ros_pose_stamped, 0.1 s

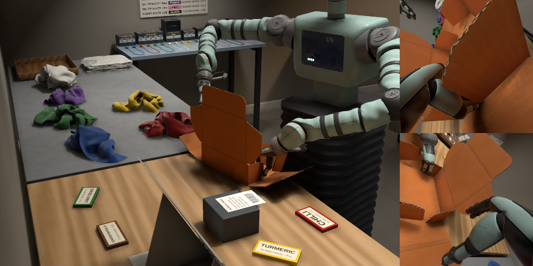R 461 -228 151, 17 14 -98, 69 69 22, 80, tips 12 -6 104, 18 86 105, 3 86 105. L 500 90 16, 35 0 -94, -18 98 -6, 0, tips 13 -24 104, 17 -34 102, 4 -35 103. Base. Camera 1447 1009 686, -57 -74 -37, -79 62 -2
right_pose: {position: {x: 0.4606, y: -0.2278, z: 0.1512}, orientation: {x: 0.384, y: 0.917, z: 0.097, w: 0.052}}
right_gripper: {position: 0.0801}
right_thumb: {thumb_x: 0.0123, thumb_y: -0.0064, thumb_z: 0.1043}
right_index: {index_x: 0.0177, index_y: 0.0864, index_z: 0.1051}
right_middle: {middle_x: 0.0031, middle_y: 0.0862, middle_z: 0.1054}
left_pose: {position: {x: 0.4999, y: 0.0900, z: 0.0164}, orientation: {x: -0.093, y: 0.980, z: -0.016, w: 0.175}}
left_gripper: {position: 0.0000}
left_thumb: {thumb_x: 0.0129, thumb_y: -0.0244, thumb_z: 0.1036}
left_index: {index_x: 0.0172, index_y: -0.0336, index_z: 0.1022}
left_middle: {middle_x: 0.0038, middle_y: -0.0354, middle_z: 0.1027}
base: {forward: 0.0000, left: 0.0000, turn_left: 0.000}

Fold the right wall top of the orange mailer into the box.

right_pose: {position: {x: 0.4371, y: -0.2590, z: 0.1425}, orientation: {x: 0.476, y: 0.871, z: 0.120, w: -0.012}}
right_gripper: {position: 0.0806}
right_thumb: {thumb_x: 0.0123, thumb_y: -0.0105, thumb_z: 0.1030}
right_index: {index_x: 0.0176, index_y: 0.0893, index_z: 0.1038}
right_middle: {middle_x: 0.0032, middle_y: 0.0899, middle_z: 0.1047}
left_pose: {position: {x: 0.5003, y: 0.0915, z: 0.0110}, orientation: {x: -0.096, y: 0.980, z: -0.017, w: 0.173}}
left_thumb: {thumb_x: 0.0255, thumb_y: -0.0507, thumb_z: 0.0922}
left_index: {index_x: 0.0151, index_y: -0.0245, index_z: 0.0971}
left_middle: {middle_x: 0.0058, middle_y: -0.0214, middle_z: 0.0918}
base: {forward: -0.0002, left: 0.0000, turn_left: 0.000}
